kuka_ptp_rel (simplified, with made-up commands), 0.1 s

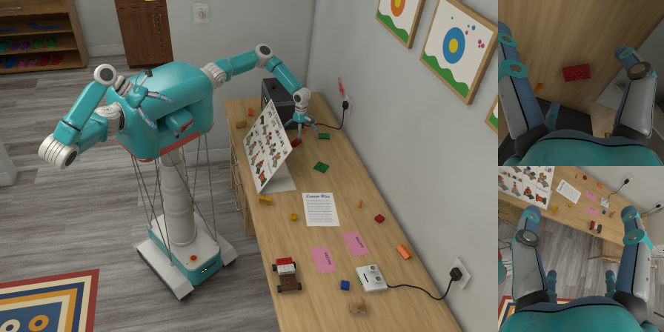R joints 87 74 -13 126 -68 91 -38, 314 -181 609, 51 55 -67, 62 -77 -16, 126, tips 0 -73 123, 72 0 123, 0 72 123, -72 0 123. L joints -17 91 -11 92 -88 59 -53, 284 632 102, 6 -2 -100, 65 -76 6, 113, tips 0 64 123, 96 0 109, 0 -63 123, -96 0 108. Torso joints 486. Base. Camera 1388 -754 1412, -55 51 -67, 67 74 1

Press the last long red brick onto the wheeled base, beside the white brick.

L: PTP_REL {A1 -0.14, A2 -0.18, A3 -0.45, A4 -0.09, A5 -0.63, A6 -0.18, A7 -6.79}
L: GRIP(86.4)
